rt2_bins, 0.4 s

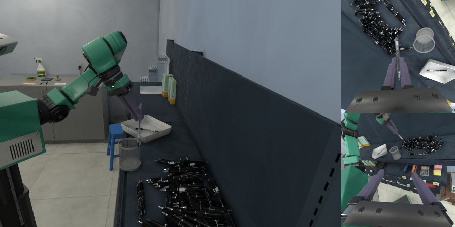R 311 -78 251, 18 85 -50, 82 -41 -39, 80. L 436 294 229, 35 36 -86, -92 -1 -38, 10. Camera 897 -178 511, -53 76 -38, 80 59 5

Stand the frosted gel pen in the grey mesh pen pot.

0 128 128 128 128 128 128 0 95 138 126 168 176 69 255
